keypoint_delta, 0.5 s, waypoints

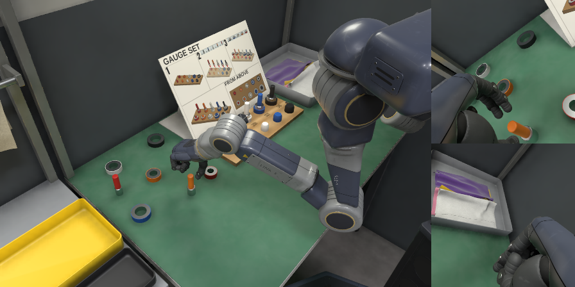R 571 511 1031, -3 100 8, -31 -9 94, 0, tips 21 44 80, 17 48 124, 6 43 74, -10 40 66, -22 39 60. L -66 670 670, -5 100 4, 80 7 -59, 31, tips 15 -23 124, 24 -69 125, 6 -70 126, -10 -40 66, -22 -39 59. Base. Camera 1602, 0 65 76, 100 0 0

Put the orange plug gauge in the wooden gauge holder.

Rt500500501i500500500m500500500r500500500l499500501 L499534500497500503504500497t500500500i500500500l500500500 B500500500
